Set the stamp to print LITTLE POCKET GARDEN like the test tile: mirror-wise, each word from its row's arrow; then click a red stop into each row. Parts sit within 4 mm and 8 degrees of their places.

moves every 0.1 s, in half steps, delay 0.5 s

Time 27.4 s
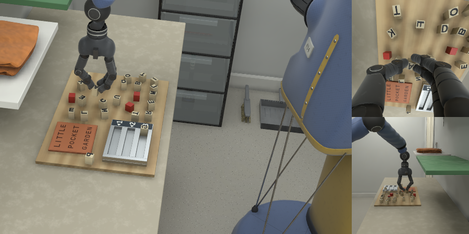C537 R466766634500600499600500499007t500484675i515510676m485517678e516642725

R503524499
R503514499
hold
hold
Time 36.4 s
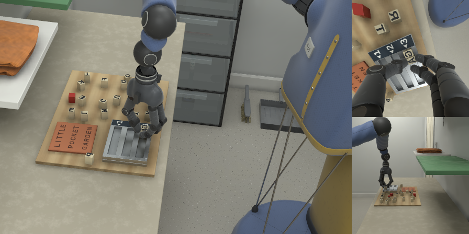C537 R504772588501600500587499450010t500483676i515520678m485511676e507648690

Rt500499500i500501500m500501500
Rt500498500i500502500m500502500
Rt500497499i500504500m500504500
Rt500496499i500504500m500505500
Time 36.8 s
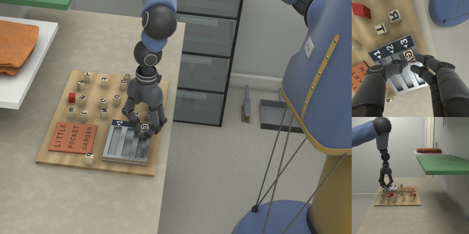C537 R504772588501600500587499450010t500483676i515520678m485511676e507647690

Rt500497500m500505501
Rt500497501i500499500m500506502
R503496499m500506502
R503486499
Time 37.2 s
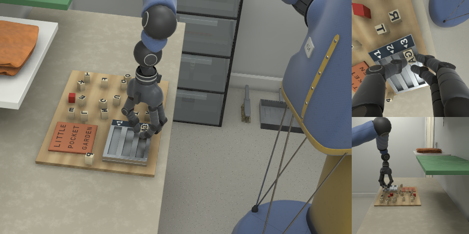C537 R504772588501600500587499450013t500481676i515522678m485512676e507647690

R502472501500498500500t500499500m500503501
R503466503500492500500
R503468505500482500500m500502500
R503478511500462500500
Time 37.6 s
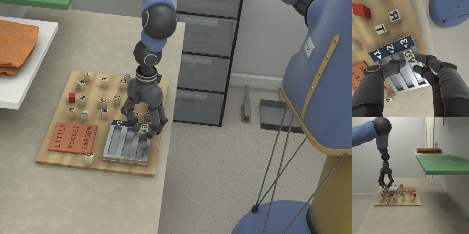C537 R504772588501600500587499450022t500477676i515524678m485518677e507647690

R505490518502440501500m500501500e510478516
R509498526502420501500e512476516
R509498530500406500500e512478521
R509498532500400500500e513478527
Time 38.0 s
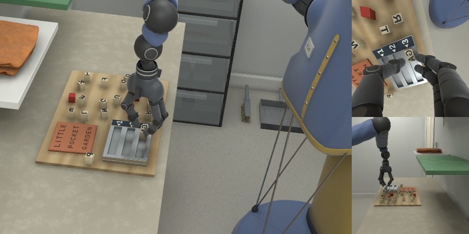C537 R505767589501600500589499454024t500476677i515523678m485522678e508645691

R507498531500400500500e513478525
R508498530502402501500e513476525
R508498530502402501500e512480521
R508496530500402500500e514478523
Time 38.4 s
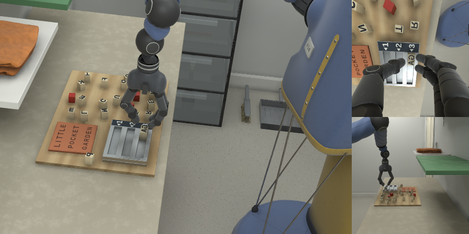C537 R505765593501600500600499500024t500476677i515523678m485523678e510640694

R507498531500404500500e516480524
R507496531500404500500e516480524
R509498530502404501500e514482521
R508498530502404501500e513480519
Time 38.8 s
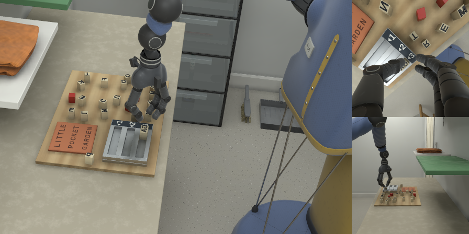C537 R507766600500600500574500567025t500476677i515523678m485523678e513635699

R509502530502404501500e513484519
R508504530500404500500e512486521
R506506527500410500500e509490518
R507510525502420501500e506494514
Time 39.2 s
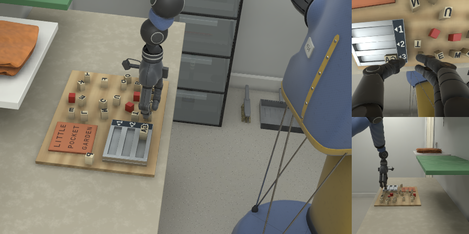C537 R508765607501600500512500599025t500476677i515523678m485523678e517629704

R505510518502442501500e503498509
R505508510500464500500
R503502503500484500500
hold
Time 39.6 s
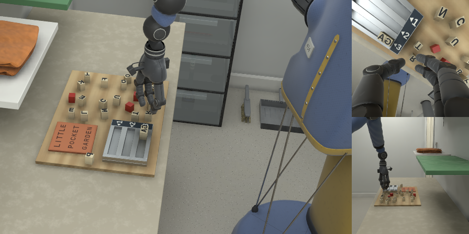C537 R509766614500600500445501584025t500476677i515523678m485523678e520625707

hold
hold
R501504498
R499512497
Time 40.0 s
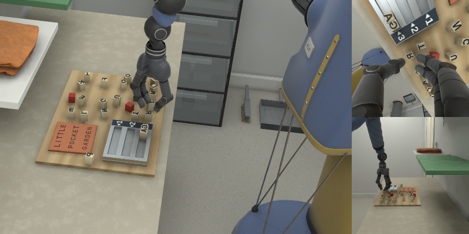C537 R510769617500600500418500558025t500476677i515523678m485523678e521624709

R499520497e484524497
R501522498502500501500e479534502
R503518499e478538510
R503512499e482536511
R502506501
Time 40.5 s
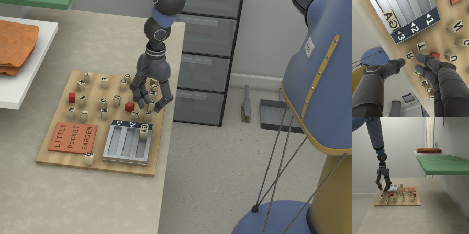C537 R509770617500600500418500557025t500476677i515523678m485523678e521624709

hold
hold
Rt500504500i500495500m500496500
Rt500505500i500494500m500495500
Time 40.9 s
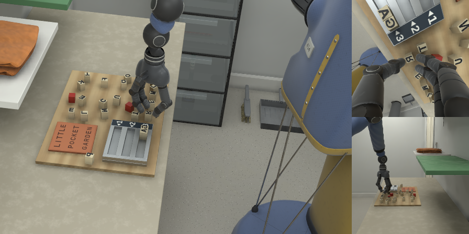C537 R509774617500600501418500557025t500476677i515523678m485523678e518630709

Rt500505500m500495500
Rt500501500i500498500m500499500
Rt500503498i500497498m500499499
Rt500506497i500494497m500497498
R503496499t500507497m500496498
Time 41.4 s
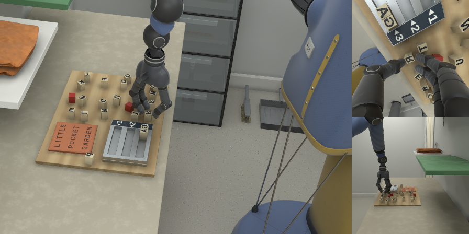C537 R509775617500600501418500557021t500478677i515521678m485521678e516632710

R503482499i500493498
R503462499500502500500
R501444496500506500500
R502438494500514500500
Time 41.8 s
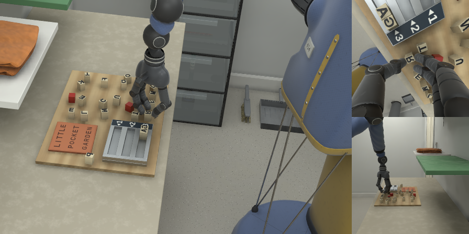C537 R509775617500600501418500557016t500480676i515519678m485518677e516632710

R500454485501532498500
R497474476501552496500e497500491
R495492469502572494500e487514481
R495496463502586494500e481524481
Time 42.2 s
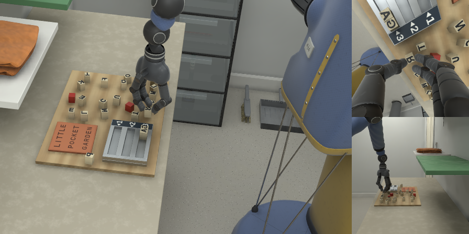C537 R509770617500600500419500558013t500481675i515519678m485515676e518630711

R495498461501592496500e479530481
R495498461503594497500e477532480
R495496461504596495500e477534478
R495498461504596493500e477536478
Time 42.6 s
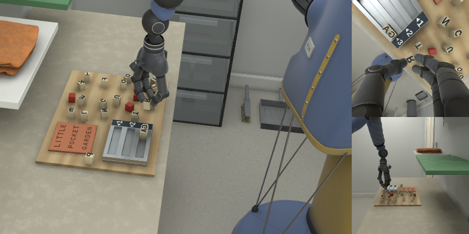C537 R508762614502600501439501579013t500481675i515519678m485515676e520626711

R495498461506596494500e480534477
R493498460506596495500e480534475
R493498460508596494500e481534475
R495498461508596494500
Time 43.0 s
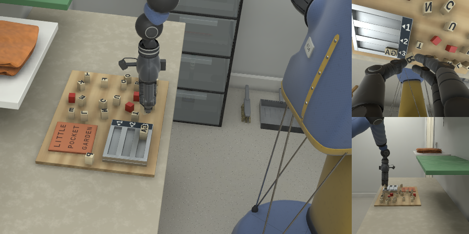C537 R507762606506600500502500600013t500481675i515519678m485515676e516631706

R495498461510596495500
R495498461513594493500
R495500461513594493500e483536467
R495502461513594493500e487528469
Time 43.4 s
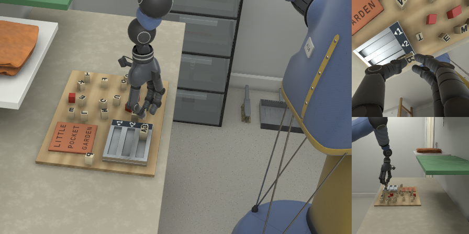C537 R505762598510599499566494575013t500481675i515519678m485515676e512638701

R497502463513586493500e496504467
R497504468510572495500e497504470
R498504479508552496500e496510480
R500504487505532497500t500504499i500492497e495516490
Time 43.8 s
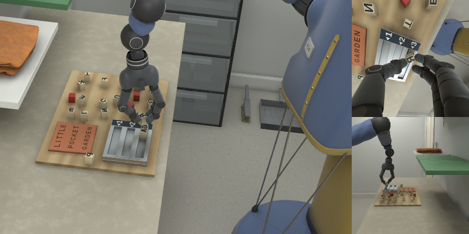C537 R504762590515599499598485514013t500481675i515519678m485515676e508645696

R500500494503516499500
hold
hold
R504502499500504500500
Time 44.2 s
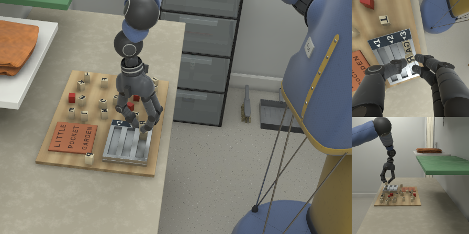C537 R503763583518598498588483456013t500481675i515519678m485515676e507647689

R504510501503508499500
R504518501503508497500
R504524499501504498500
R503522499
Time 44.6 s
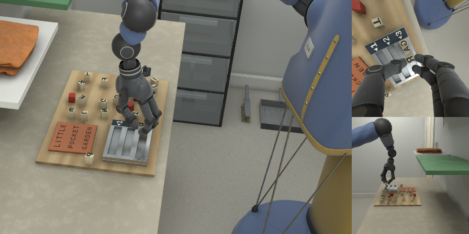C537 R502764582520598498583482447013t500481676i515519678m485515676e506649688

R502516501
R498508499
R496504499
R500504500500500506500
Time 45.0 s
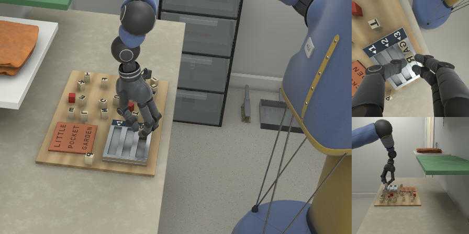C537 R503767582521598498580482443013t500481676i515519678m485515676e505651687

R508506500502500513500
R515506500502500526500
R517504499504500535500
R513500500502500526500
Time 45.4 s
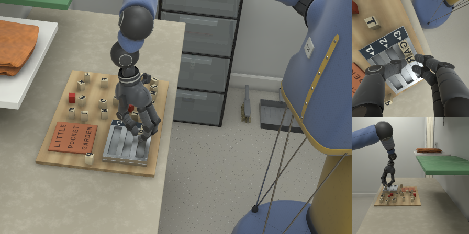C537 R502770582521598498580482443013t500481676i515519678m485515676e504654688

hold
R502500501499500502500
hold
hold
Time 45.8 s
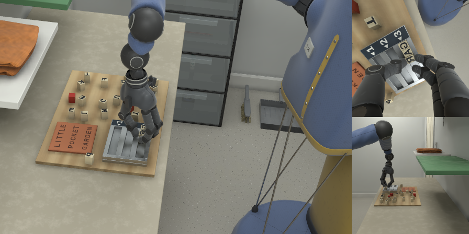C537 R503772582508600499582493443013t500481676i515519678m485515676e505653687

hold
hold
hold
R503500499
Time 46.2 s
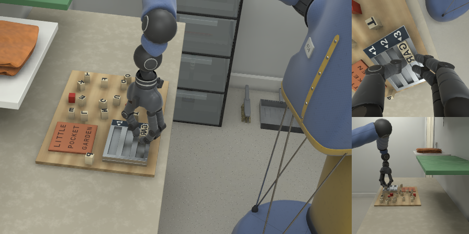C537 R504772583500600499582500443013t500481676i515519678m485515676e506650685

hold
hold
hold
Rt500503499i500496499
Rt500501500i500499500
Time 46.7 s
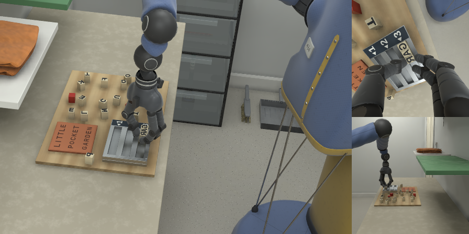C537 R504772583500600499582500443013t500481676i515519678m485515676e506650686

Rt500498500i500502500m500502500
Rt500497500i500503500m500503500
Rt500497500m500503500
hold
Ri500501500m500502501
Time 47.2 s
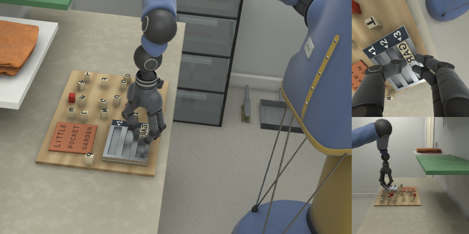C537 R504773583500600499582500443013t500481676i515519678m485515676e505650685

Rt500499500m500503501
R502490501i500501500m500504502e503492499
R502478501t500499500m500504501
R501468503500496500500
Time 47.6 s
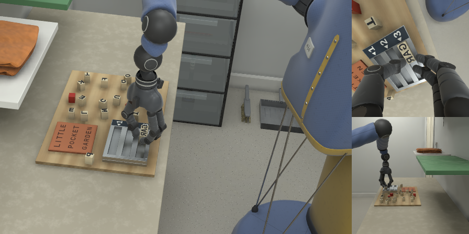C537 R504773583500600499582500443019t500478676i515521678m485517676e505650685

R500464508500488500500
R495472524502472501500
R491486541502452501500
R486494558502436501500e512482550
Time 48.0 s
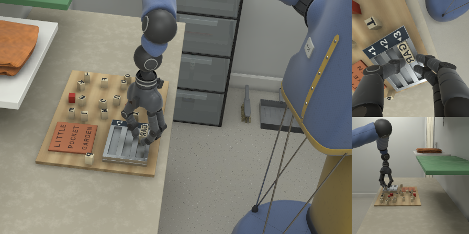C537 R504772583500600499582500442022t500477676i515522678m485520677e506650685

R481496569502422501500e515478561
R481498576502414501500e516480564
R481498576503412499500e515484565
R481498576503412499500e518484564
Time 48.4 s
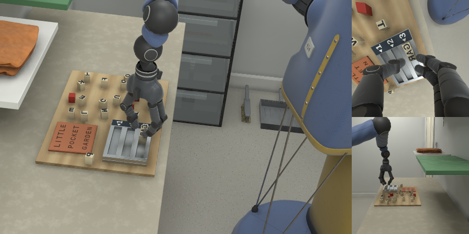C537 R503766585500600500587500451024t500476676i515523678m485523678e508645689

R479496575502412501500e520482563
R481498576502412501500e522484563
R481498576502414501500e523486562
R479498575502416501500e523488560
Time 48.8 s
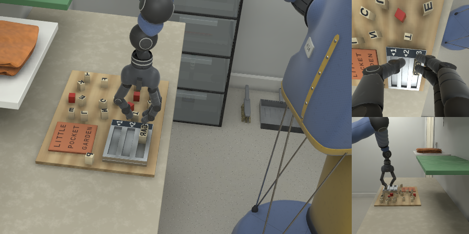C537 R499766599499600500600501503024t500476676i515523678m485523678e511640701

R479496573502416501500e523488555
R481498574502416501500e523490553
R482496572502416501500e525490554
R482500572502416501500e524494549
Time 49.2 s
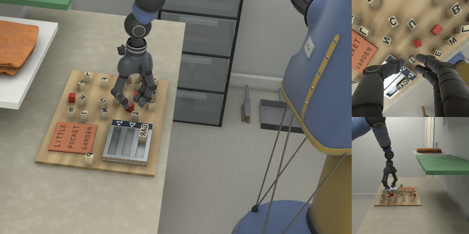C537 R495766616500600500578500563024t500476676i515523678m485523678e515636714

R479504573502416501500e522500551
R481508569502420501500e510534564
R483512562502428501500e498566573
R490512547502448501500e497556551
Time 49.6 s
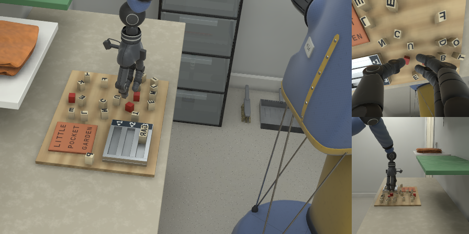C537 R490766632500600500527501596024t500476676i515523678m485523678e521633727

R494508527502466501500
R500500508502484501500
hold
hold
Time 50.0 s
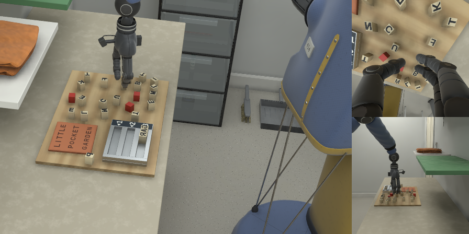C537 R486767647500600499467501594024t500476676i515523678m485523678e525634739

R502498501
R502498501500500500500
hold
R503502497
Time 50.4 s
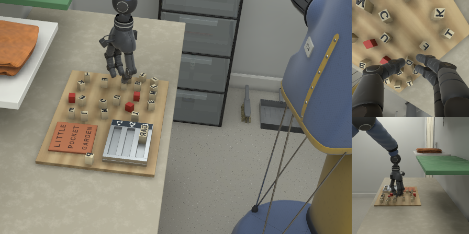C537 R483769655500600499442500581024t500476676i515523678m485523678e525641746

R503508497
R504516499
R504520499501500498500
R503520499
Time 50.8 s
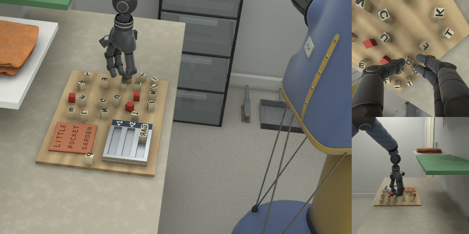C537 R484769655500600500442500582024t500476676i515523678m485523678e526641747

R503516499
R503510499
hold
hold
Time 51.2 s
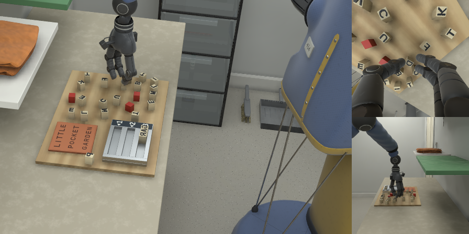C537 R484771655500600500442500581024t500476676i515523678m485523678e525642746

hold
hold
hold
hold
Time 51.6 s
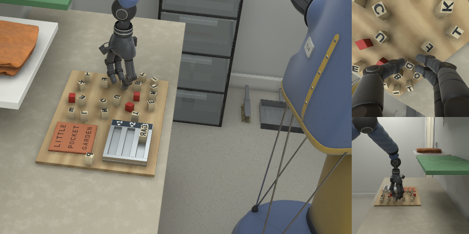C537 R484776655501600500442501581024t500476676i515523678m485523678e523644746

R501496498
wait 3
Rt500504501i500494500m500496501
hold
Rt500505500m500495500
Rt500503499i500498499m500498499
R503494499t500505498i500497499m500496499
R503490497502502501500t500507497i500495498m500494498
R502488492502510501500t500507497m500493497
